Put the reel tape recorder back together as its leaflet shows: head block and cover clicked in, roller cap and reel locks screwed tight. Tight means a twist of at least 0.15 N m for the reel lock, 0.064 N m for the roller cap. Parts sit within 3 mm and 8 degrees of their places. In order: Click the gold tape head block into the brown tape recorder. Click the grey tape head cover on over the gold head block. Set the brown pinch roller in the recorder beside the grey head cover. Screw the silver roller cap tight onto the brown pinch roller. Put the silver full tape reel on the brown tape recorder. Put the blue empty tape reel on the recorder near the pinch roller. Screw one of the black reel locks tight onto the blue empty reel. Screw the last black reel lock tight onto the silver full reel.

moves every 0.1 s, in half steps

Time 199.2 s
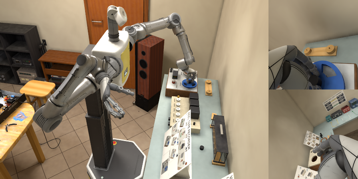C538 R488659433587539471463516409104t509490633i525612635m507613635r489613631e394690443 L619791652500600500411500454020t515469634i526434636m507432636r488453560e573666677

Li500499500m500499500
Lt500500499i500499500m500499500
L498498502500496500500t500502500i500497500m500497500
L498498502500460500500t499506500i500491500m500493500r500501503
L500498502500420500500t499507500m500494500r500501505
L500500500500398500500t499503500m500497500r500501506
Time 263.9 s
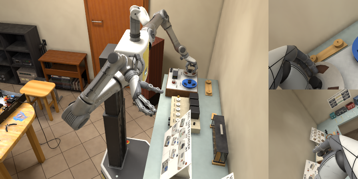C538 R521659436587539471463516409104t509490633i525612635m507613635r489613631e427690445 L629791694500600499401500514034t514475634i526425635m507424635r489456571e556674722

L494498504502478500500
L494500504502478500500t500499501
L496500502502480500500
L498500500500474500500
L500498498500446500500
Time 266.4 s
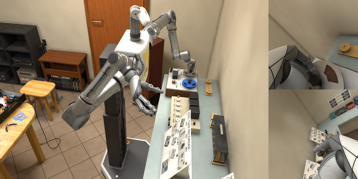C538 R521659436587539471463516409104t509490633i525612635m507613635r489613631e427690445 L629791694500600500426500432019t515469633i526435635m506433635r489456570e570673715

L498498500500558500500t504462484i497520492m499519491r500500497
L498496502500560498500t504462483i496520492m500519491r500500497
L498496502498562498500t504462483r500500497
L498498502498560500500t504463483r500500497
L498498502500542500500t504463483r500499497
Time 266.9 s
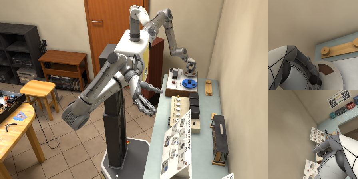C538 R520659436587539471463516409104t509490633i525612635m507613635r489613631e427690445 L629791694500600500403500477018t516468633i525435635m508433635r489456565e563670719

Lt504462483r500499497
Lt504463483i497521491r500499497
Lt504463483
Lt503470489i497517494m498516493
Lt501488497i499506498m499506498
Lt500501500i499500500m501500500r500500501
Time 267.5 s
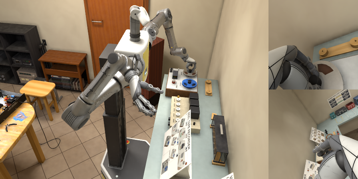C538 R520659435587539471463516409104t509490633i525612635m507613635r489613631e427690445 L629791694500600500402500480019t515469634i525435636m506433635r489455562e562670719

Li500499500m501499500
Lm501499500
Lt500500499i500499500
Lt500501500i500498500m500498500
Lt499504500i500492500m500493500r500501502
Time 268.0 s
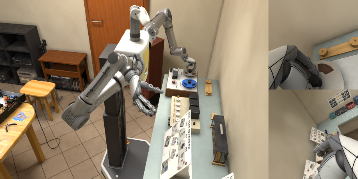C538 R521659436587539471463516409104t509490633i525612635m507613635r489613631e427690445 L629791694500600500402500481025t515472634i525432636m507430635r489455563e562670719

Lt499505500i500491499r500501505
L498498500t499503501i500494500r500501506
Lt500500501r500501506
L498496500t500501500i500498500m499498500
L498488500t499504500i500495500m499495500r500500502
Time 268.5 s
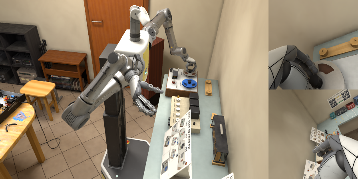C538 R521659436587539471463516409104t509490633i525612635m507613635r489613631e427690445 L629791695500600500402500481035t514475634i525424636m507424636r489457570e562670719

L496476498t499508500i500492500m500492500
L492460496502500496500t498510500i500490500m500490500
L488444495504500490500i500492500m500492500
L478436489509500484500
L469436485511500478500
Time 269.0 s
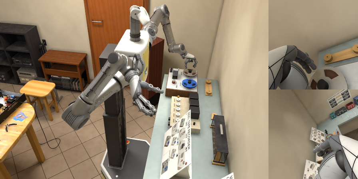C538 R521659436587539471463516409104t509490633i525612635m507613635r489613631e427690445 L626778693509600505402509482059t512486634i525411636m507412636r489457571e556663721

L463442482513498473500
L459448480515498469500
L459452478517498469500
L459452478517496469500
L463456478515496471500
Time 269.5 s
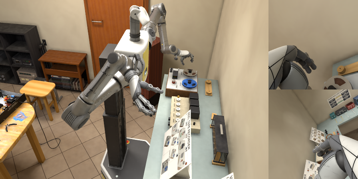C538 R520659436587539471463516409104t509490633i525612635m507613635r489613631e427690445 L617764688535592520409538483059t512487634i525411636m507412636r489457571e550660723

L469462481511498474500e510510496
L477474487509498480500e510512498
L484482491507498486500e506512500
L490492498e504508498
hold
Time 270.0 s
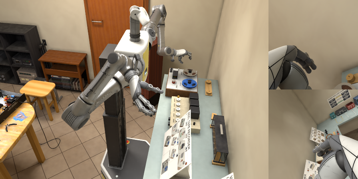C538 R520659436587539471463516409104t509490633i525612635m507613635r489613631e427690445 L613758686546585526415551484059t512487634i525411635m507412636r489457571e551663722

hold
hold
hold
hold
hold
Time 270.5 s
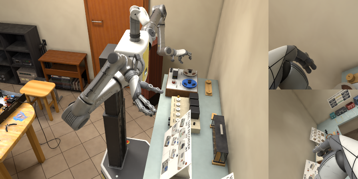C538 R520659436587539471463516409104t509490633i525612635m507613635r489613631e427690445 L613759686546585526415551484059t512487634i525411635m507412636r489457571e552663722

hold
hold
hold
hold
hold
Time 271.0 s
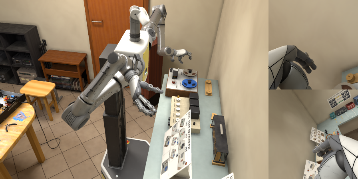C538 R520659436587539471463516409104t509490633i525612635m507613635r489613631e427690445 L613759686546585526415551484059t512487634i525411635m507412636r489457571e552663722

done
